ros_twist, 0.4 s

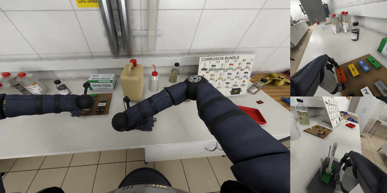R 411 -13 42, 37 2 -93, 5 -100 0, 16, tips 17 25 106, 17 68 108, 6 44 74, -10 40 66, -21 39 60. L 503 370 52, 40 2 -91, 5 -100 0, 30, tips 15 -15 124, 15 -76 125, 6 -44 66, -10 -41 58, -22 -41 53. Base. Camera 130 -1 561, 68 -2 -73, -3 -100 0

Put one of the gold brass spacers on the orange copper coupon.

right_twist: {linear: {x: 0.014, y: -0.204, z: 0.011}, angular: {x: 0.00, y: 0.00, z: -0.18}}
right_gripper: {position: 0.015}
right_thumb: {thumb_x: 0.000, thumb_y: 0.000, thumb_z: 0.000}
right_index: {index_x: 0.000, index_y: 0.000, index_z: 0.000}
right_middle: {middle_x: 0.000, middle_y: 0.000, middle_z: 0.000}
right_ring: {ring_x: 0.000, ring_y: 0.000, ring_z: 0.000}
right_little: {little_x: 0.000, little_y: 0.000, little_z: 0.000}
left_twist: {linear: {x: -0.065, y: -0.174, z: 0.122}, angular: {x: 0.00, y: 0.00, z: 0.00}}
left_gripper: {position: 0.015}
left_thumb: {thumb_x: 0.000, thumb_y: 0.000, thumb_z: 0.000}
left_index: {index_x: 0.000, index_y: 0.000, index_z: 0.000}
left_middle: {middle_x: 0.000, middle_y: 0.000, middle_z: 0.000}
left_ring: {ring_x: 0.000, ring_y: 0.000, ring_z: 0.000}
left_little: {little_x: 0.000, little_y: 0.000, little_z: 0.000}
cmd_vel: {linear: {x: 0.000, y: 0.000}, angular: {z: 0.000}}
